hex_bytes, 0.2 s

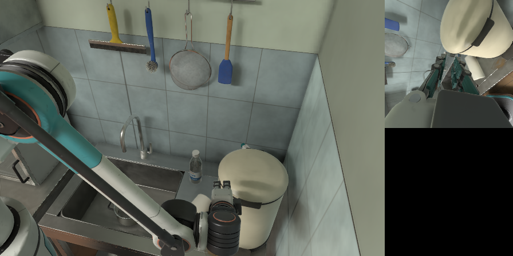R 90 685 515, 10 53 84, 5 84 -54, 22. Camera 1130, 0 65 76, 100 0 0

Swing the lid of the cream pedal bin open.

9969CA81390D8A78E1D1C
